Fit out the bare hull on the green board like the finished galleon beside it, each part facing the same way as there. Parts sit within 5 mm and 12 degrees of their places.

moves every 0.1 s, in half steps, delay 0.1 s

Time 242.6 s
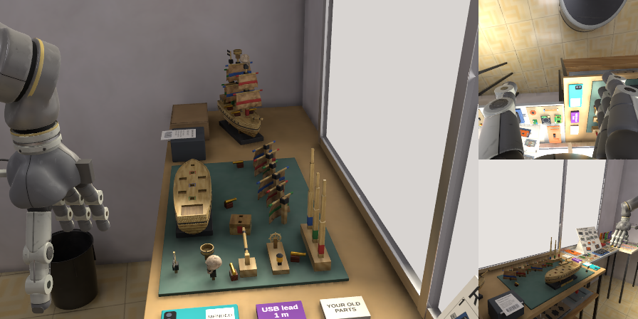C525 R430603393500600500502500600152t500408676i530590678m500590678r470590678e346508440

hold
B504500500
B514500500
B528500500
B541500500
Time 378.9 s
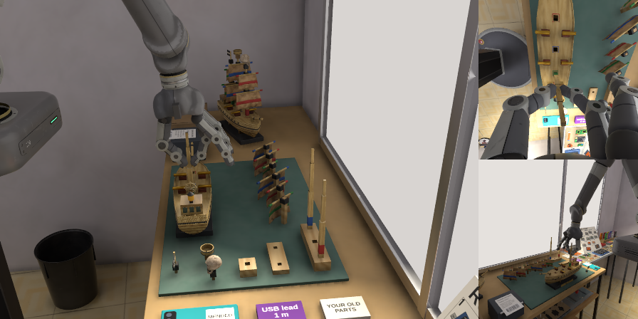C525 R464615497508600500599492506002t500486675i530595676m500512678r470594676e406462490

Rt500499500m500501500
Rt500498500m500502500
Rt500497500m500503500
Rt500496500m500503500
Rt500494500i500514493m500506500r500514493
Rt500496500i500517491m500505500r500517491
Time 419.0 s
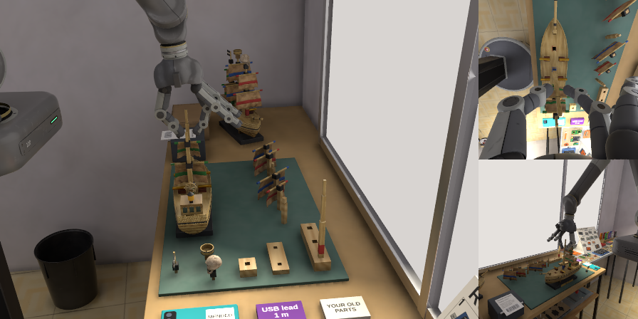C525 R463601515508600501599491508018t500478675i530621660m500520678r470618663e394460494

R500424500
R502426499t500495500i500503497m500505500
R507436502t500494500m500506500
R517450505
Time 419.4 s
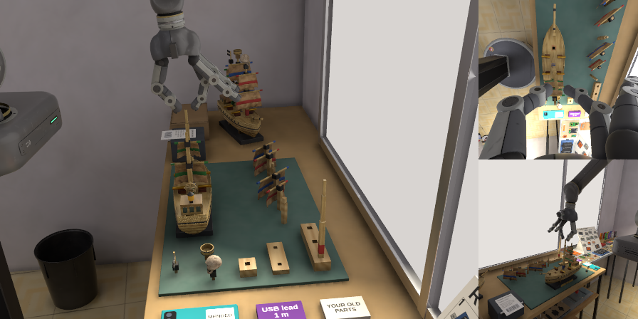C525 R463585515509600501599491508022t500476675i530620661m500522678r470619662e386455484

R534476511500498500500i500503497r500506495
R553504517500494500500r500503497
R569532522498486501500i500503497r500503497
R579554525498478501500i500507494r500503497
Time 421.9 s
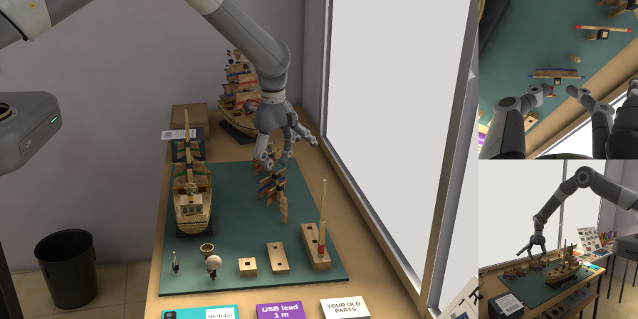C525 R518636532505600505571493571030t500472675i530625657m500525678r470625657e442503507

R501532497
R502534499
R500528500
R500518500e501514510
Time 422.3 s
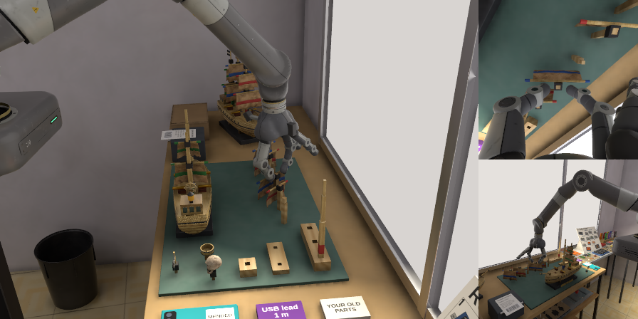C525 R518643532505600505571493570030t500472675i530625657m500525678r470625657e444507508

R500510500e498508507
hold
hold
Rt500503500m500496500
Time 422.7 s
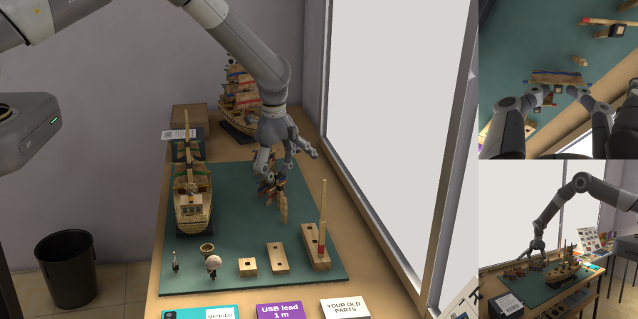C525 R518644532505600505571493571030t500472675i530625657m500525678r470625657e444509509

Rt500504500m500495500
Rm500495500
Rt500504501m500495500
Rt500504501m500495500
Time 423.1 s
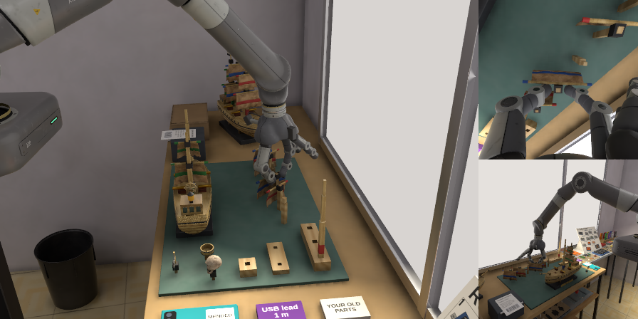C525 R518644532505600505571493571021t500476676i530625657m500520678r470625657e444509509

Rt500504500m500495500
Rt500505500m500495500
Rt500506500m500498500
Rt500502500m500500499
Rt500506497i500497502m500488495r500497502
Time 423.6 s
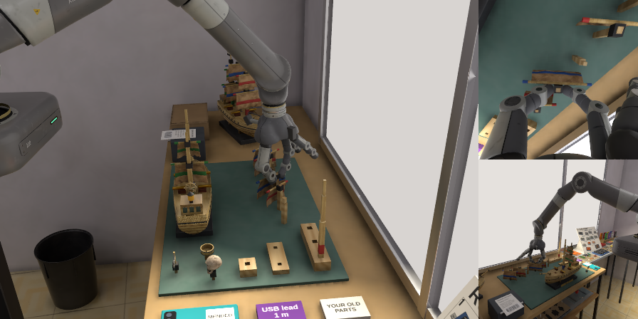C525 R518644532505600505571493571013t500480676i530625657m500517679r470625657e444509509

Rt500512494i500493506m500477490r500493506
Rt500518491i500493506m500470485r500493506
Ri500492506m500472486r500492506
Ri500492506r500492506
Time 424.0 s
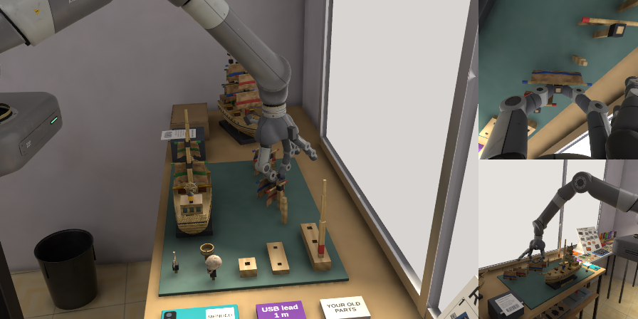C525 R518644532505600505571493571010t500482675i530619661m500515677r470619661e444509509

Rt500517493i500492506r500492506
Ri500492505r500492505
Ri500492505r500492505
R499496498i500492505r500492505
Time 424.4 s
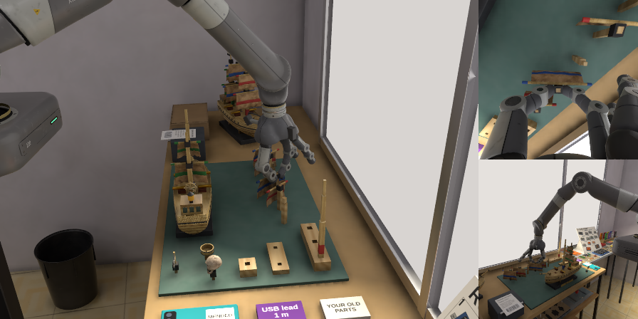C525 R518644532505600505571493571010t500482675i530608669m500515677r470608669e444509509

R499486498i500492505r500492505
R499472498i500492504r500492504
R497458499500504500500
R491446499500508500500
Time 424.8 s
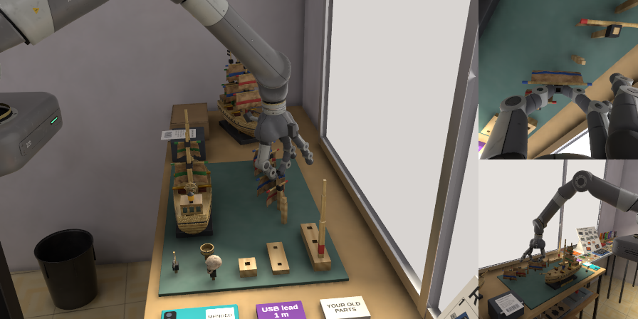C525 R518641532505600505571493571010t500482675i530600674m500515677r470600674e444507508

R474436499500516500500i500497501r500497501
R454428497500526500500
R441424495500530500500
R434424493501528502500
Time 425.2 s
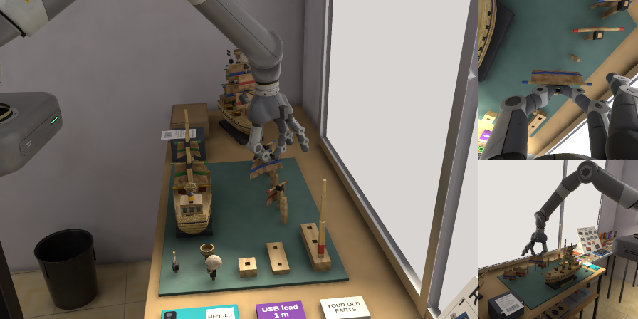C525 R513628531506600505579492561010t500482675i530596676m500515677r470596676e436495508

R429426491501528502500
R426428490499528503500
R425428492499528503500
R425430492498526501500e418440491
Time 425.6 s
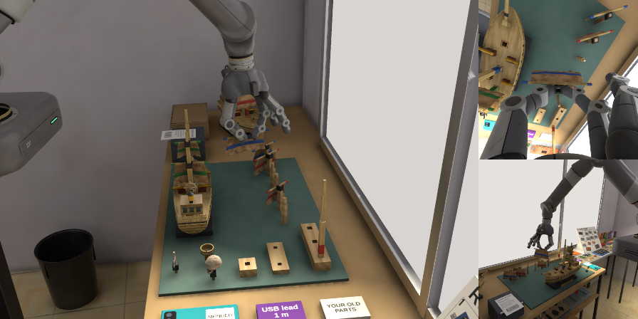C525 R497612529507600504590492542010t500482675i530595676m500515677r470595676e420478506

R424432489498526501500e418444484
R421434487501526502500e419448474
R421436485501524502500
R422440483499522503500
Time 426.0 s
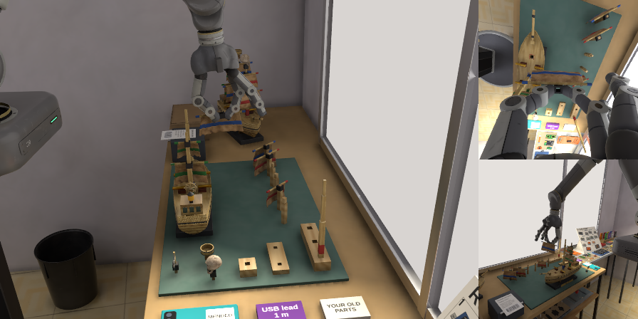C525 R481596527508600504597491523010t500482675i530595676m500515677r470595676e402465501

R428448481499516503500
R438462480498508501500
R459482479498504501500
R479498482
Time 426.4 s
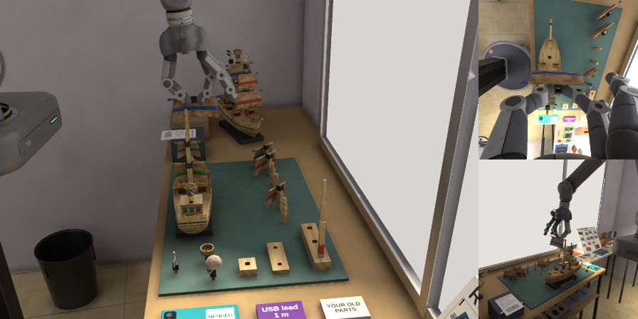C525 R465585523509600503599491511010t500482675i530595676m500515677r470595676e387456489

R492504490
hold
hold
hold
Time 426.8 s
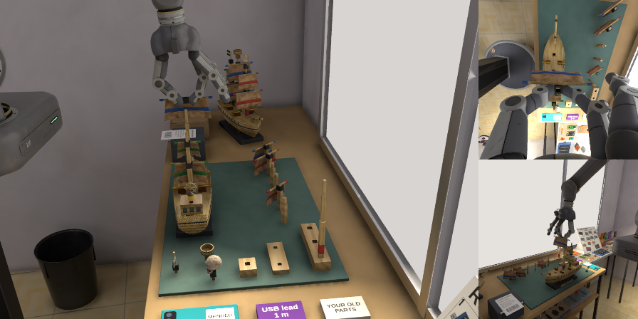C525 R462585520508600502599492511010t500482675i530595676m500515677r470595676e386455486

hold
hold
hold
R500500489
R501500478
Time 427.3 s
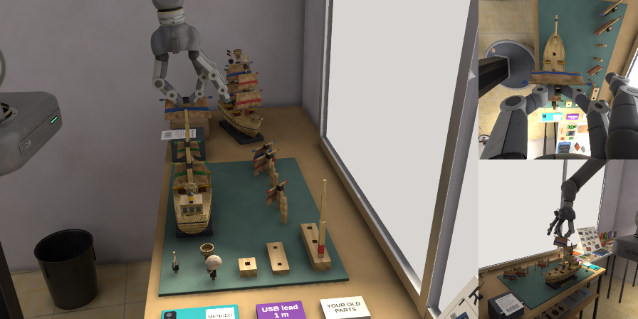C525 R462585520508600502599492511010t500482675i530595676m500515677r470595676e386455487

R501500472
R501504472
R501508478
R502512487
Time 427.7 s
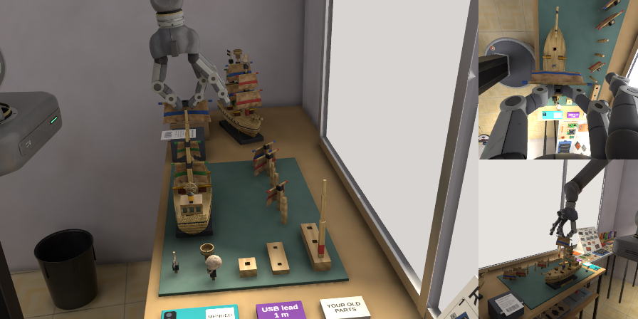C525 R462586514508600502599492511010t500482675i530595676m500515677r470595676e386455484

R502516493
R499522498
R500530500
R499536498
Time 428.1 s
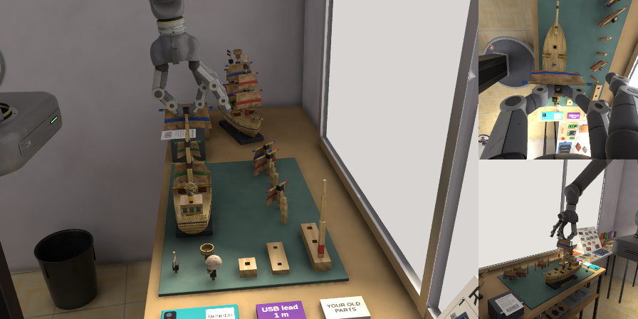C525 R463590513508600502599492511010t500482675i530595676m500515677r470595676e387455486

R500530500
R500518500
R500510500
R500508500
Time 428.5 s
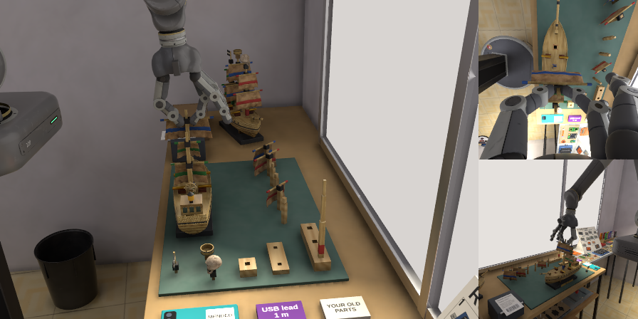C525 R463596513508600502599492511010t500482675i530595676m500515677r470595676e390457490

hold
hold
hold
R499514498
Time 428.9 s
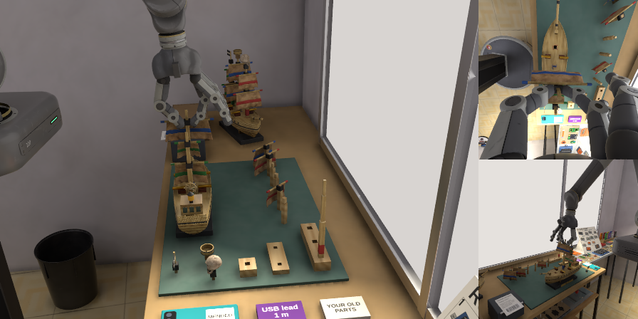C525 R463597513508600502599492511010t500482675i530595676m500515677r470595676e391457490

R500532500
R500544500
R500546500
R497548499
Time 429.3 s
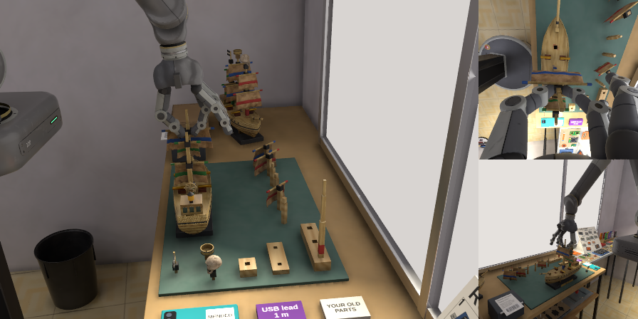C525 R463604513508600502599492511010t500482675i530595676m500515677r470595676e394460494

R499546498
R500536500
R500522500e514512516
R500510500
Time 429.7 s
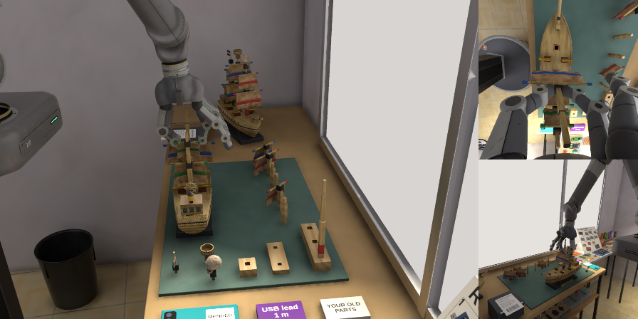C525 R463613513508600502599492511010t500482675i530595676m500515677r470595676e400463499

hold
hold
hold
Rt500509497m500485494
Rt500501500m500499500
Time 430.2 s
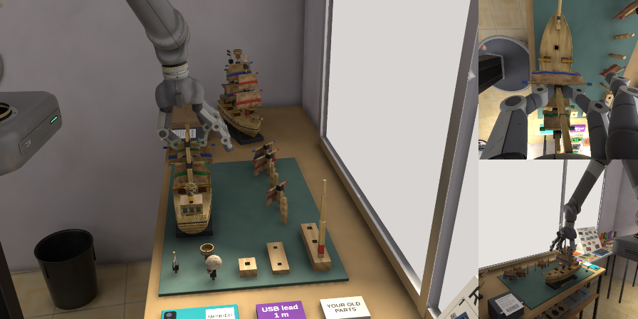C525 R463614513508600502599492511010t500482675i530595676m500515677r470595676e401464500

Rt500499500m500501500
Rt500497500m500502500
Rt500496499m500503499
Rt500494500i500508496m500506500r500508496
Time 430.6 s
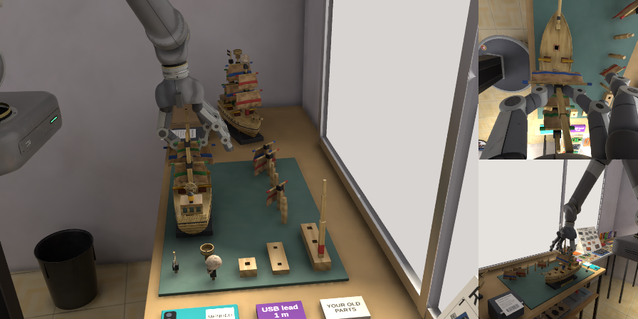C525 R463613513508600502599492511014t500480676i530595676m500517678r470595676e401464500

Rt500494500i500519490m500506500r500519490
Rt500497500i500520488r500520488
Rt500499500i500518488r500518488
Ri500512490r500512490
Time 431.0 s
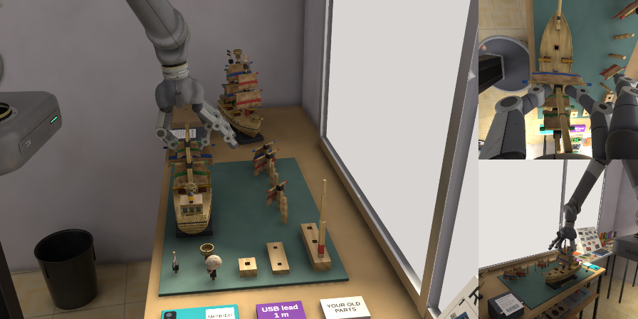C525 R463614513508600502599492511025t500474675i530611668m500523678r470611668e401464500

Ri500509493r500509493
hold
Rr500503498
hold
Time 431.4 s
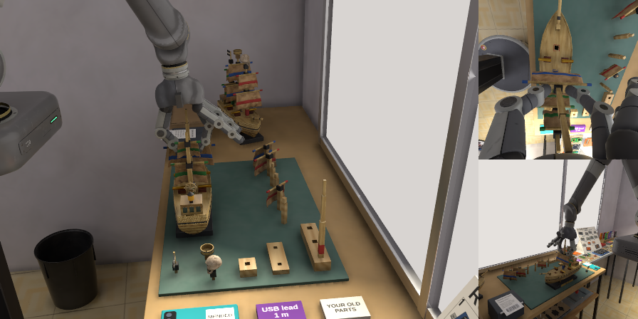C525 R463614513508600502599492511026t500474675i530624657m500524678r470624657e401464500

hold
R500484500
R500464500i500500499r500501499
R499444498
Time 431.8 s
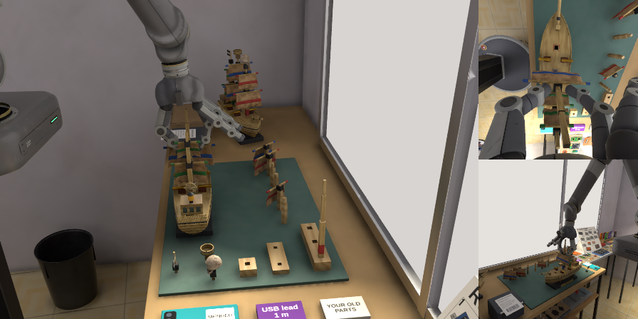C525 R463611513508600502599492511026t500474675i530624657m500524678r470624658e400464499

R499434498i500501499
R500430500i500503497
R501428502i500503497r500502498
R500428500i500505496
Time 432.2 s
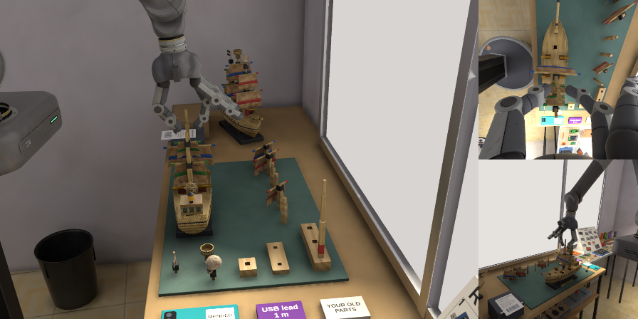C525 R463597513508600503599491511026t500474675i530621660m500524678r470623658e392458492

R500434500i500503497
R504448505
R509466514i500504496
R520490533i500503497
